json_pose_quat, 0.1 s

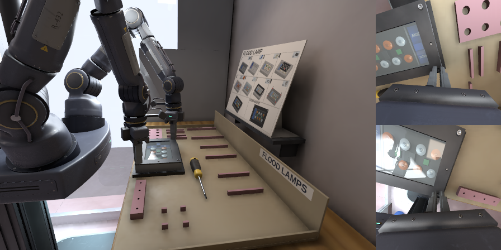R 299 -89 66, 0 0 -100, 36 -93 0, 7. L 433 115 65, 0 0 -100, 33 94 0, 7. Base. Camera 369 -672 365, 15 94 -30, 99 -15 2
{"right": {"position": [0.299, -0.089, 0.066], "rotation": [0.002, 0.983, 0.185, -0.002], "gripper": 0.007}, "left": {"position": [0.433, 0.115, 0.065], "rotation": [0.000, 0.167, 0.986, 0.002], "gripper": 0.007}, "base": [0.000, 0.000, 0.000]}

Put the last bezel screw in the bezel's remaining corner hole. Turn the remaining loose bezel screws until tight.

{"right": {"position": [0.299, -0.088, 0.065], "rotation": [0.001, 0.997, -0.075, -0.003], "gripper": 0.000}, "left": {"position": [0.433, 0.115, 0.064], "rotation": [0.000, 0.417, 0.909, 0.001], "gripper": 0.000}}
